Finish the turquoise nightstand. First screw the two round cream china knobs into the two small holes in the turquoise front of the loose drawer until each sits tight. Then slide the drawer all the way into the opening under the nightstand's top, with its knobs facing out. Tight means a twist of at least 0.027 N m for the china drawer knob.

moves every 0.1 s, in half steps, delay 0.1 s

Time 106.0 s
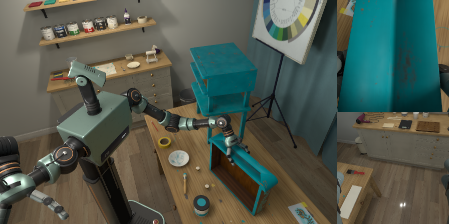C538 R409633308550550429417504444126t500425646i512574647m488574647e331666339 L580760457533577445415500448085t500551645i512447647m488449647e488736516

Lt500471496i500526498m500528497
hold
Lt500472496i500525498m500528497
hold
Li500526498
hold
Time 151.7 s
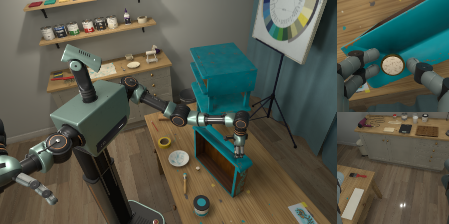C538 R409615308550550429417504444126t500425646i512574647m488574647e331648339 L575746458500600500489500599034t500526646i512475646m488475646e501697487

L498498502500390500500
L500498502498388500500
L499498504498388500500
L499498504500386502500
L497498504500388502500
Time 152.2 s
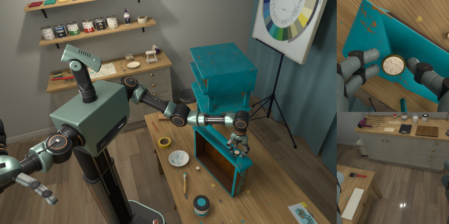C538 R409615308550550429417504444126t500425646i512574647m488574647e331648339 L575746458500600500410500543034t500526646i512475646m488475646e501697487

L497498504500386500500
L497500504500388500500
L498498502500388500500
L498498502500390500500
L497498504500388500500
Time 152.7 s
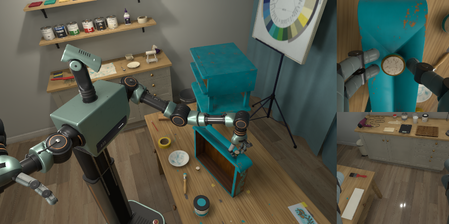C538 R409615308550550429417504444126t500425646i512574647m488574647e331648339 L575746458500600500416500445034t500526646i512475646m488475646e501697487

L497498504500388500500
L499498504500388500500
L500498502500388500500
L497498504500388500500
L497498504500388500500
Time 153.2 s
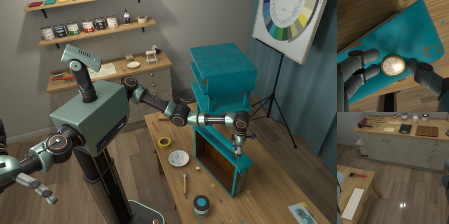C538 R409615308550550429417504444126t500425646i512574647m488574647e331648339 L575746458500600500503500400034t500526646i512475646m488475646e501697487

L497498504500390500500
L498498502500394500500
L498498502500434500500
L497500504498474500500
L499498504
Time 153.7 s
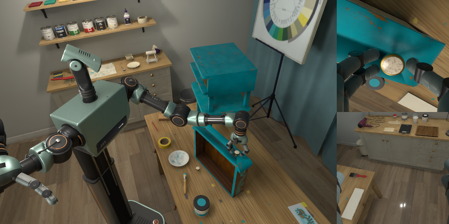C538 R409615308550550429417504444126t500425646i512574647m488574647e331648339 L575746458500600500580500439034t500526646i512475646m488475646e501697487

L499498504500500500500
hold
hold
L497500504500504500500t500495500i500503500m500504500
L497498504500516500500i500504500m500505500
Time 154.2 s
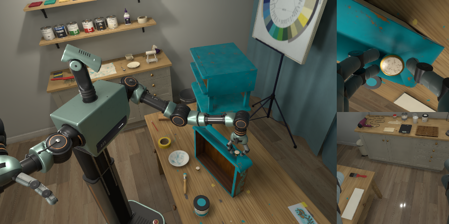C538 R409615308550550429417504444126t500425646i512574647m488574647e331648339 L575746458500600500581500441034t500526646i512475646m488475646e501697487

L497498504500552500500t500495500
L497498504500590500500t500499499i500504500m500503500
L497498504500608500500t500496499i500501500
L497498504500612500500t500492497i500503499m500504498
L497498504498612500500t500488496i500505498m500507498
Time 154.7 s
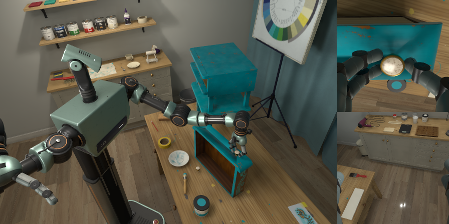C538 R409615308550550429417504444126t500425646i512574647m488574647e331648339 L575746458500600500537500407026t500523646i512479646m488480647e501697487

L497498504498614500500
L497498506500612498500t500489497i500505499m500507498
L497496506500612498500
L497498506500614500500
L499498506500614500500m500508498
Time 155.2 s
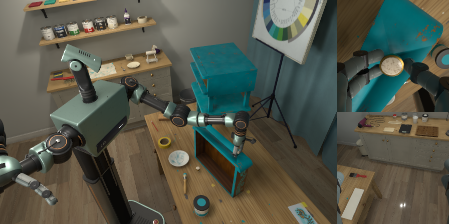C538 R409615308550550429417504444126t500425646i512574647m488574647e331648339 L575746458500600500439500420023t500520645i512481646m488480646e501697487

L499498506498612500500
L499498504498614500500
L499498504500614498500t500492497m500507498
L499498504500612498500i500504499
L500498502500614500500m500506498
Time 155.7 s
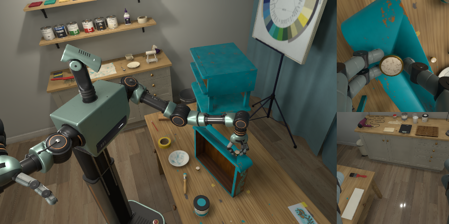C538 R409615308550550429417504444126t500425646i512574647m488574647e331648339 L575746458500600500401500511023t500520645i512481646m488480646e501697487

L500498502500612500500
L500498502500614500500
L500498502500614500500t500491497
L500498502498616500500m500506498
L500498500498612500500
